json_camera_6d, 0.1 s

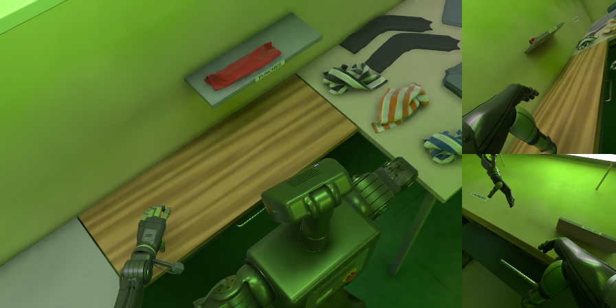R 163 206 1878, -82 -5 57, -42 -63 -66, 96, tips 15 -11 123, 24 104 125, 6 105 126, -10 40 67, -21 39 60. L -198 224 1641, 11 10 99, -9 99 -9, 96, tips 15 12 123, 21 -106 124, 4 -106 125, -13 -107 122, -28 -104 103. Base. Camera 2433, -5 -55 -83
{"right": {"position": [0.163, 0.206, 1.878], "rotation": [-0.394, 0.776, -0.493, -0.418, -0.629, -0.655], "gripper": 0.096, "thumb": [0.015, -0.011, 0.123], "index": [0.024, 0.104, 0.125], "middle": [0.006, 0.105, 0.126], "ring": [-0.010, 0.040, 0.067], "little": [-0.021, 0.039, 0.060]}, "left": {"position": [-0.198, 0.224, 1.641], "rotation": [0.990, 0.080, -0.117, -0.090, 0.992, -0.086], "gripper": 0.096, "thumb": [0.015, 0.012, 0.123], "index": [0.021, -0.106, 0.124], "middle": [0.004, -0.106, 0.125], "ring": [-0.013, -0.107, 0.122], "little": [-0.028, -0.104, 0.103]}, "base": [0.000, 0.000, 0.000]}

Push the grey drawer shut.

{"right": {"position": [0.165, 0.199, 1.863], "rotation": [-0.378, 0.780, -0.498, -0.491, -0.625, -0.607], "gripper": 0.096, "thumb": [0.015, -0.012, 0.123], "index": [0.024, 0.105, 0.125], "middle": [0.006, 0.106, 0.126], "ring": [-0.010, 0.040, 0.066], "little": [-0.021, 0.039, 0.059]}, "left": {"position": [-0.198, 0.224, 1.641], "rotation": [0.990, 0.080, -0.116, -0.090, 0.992, -0.085], "gripper": 0.096, "thumb": [0.015, 0.012, 0.123], "index": [0.021, -0.106, 0.124], "middle": [0.004, -0.106, 0.125], "ring": [-0.012, -0.107, 0.122], "little": [-0.028, -0.104, 0.102]}, "base": [0.000, 0.000, 0.000]}
